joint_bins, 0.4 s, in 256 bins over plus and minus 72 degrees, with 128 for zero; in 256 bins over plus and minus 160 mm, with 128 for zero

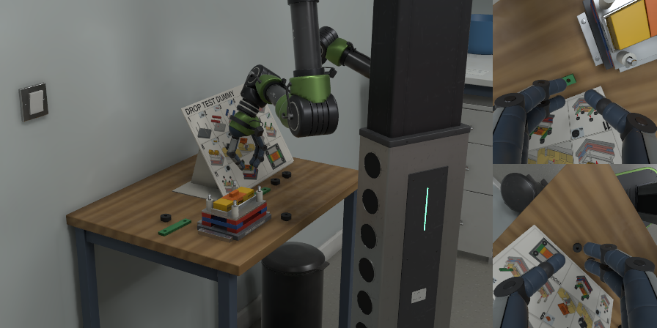R joints -31 -6 118 -23 -80 -146, 435 -57 211, 0 1 -100, -99 10 0, 22, tips 0 -20 146, 12 19 146, -12 19 147. L joints -10 -24 120 -35 -101 -86, 304 230 128, -1 -9 -100, 1 100 -9, 21, tips 0 20 145, 12 -18 146, -12 -18 146. Torso joints 822. Base. Camera -1474 1196 848, 83 -45 -34, -48 -88 0

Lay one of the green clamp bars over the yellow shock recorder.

128 128 128 128 128 128 44 128 128 128 128 128 128 128 128 128 128 128 128 128 128 128 119 128 149 132 128 108 132 128 107 132 128 128 128 128
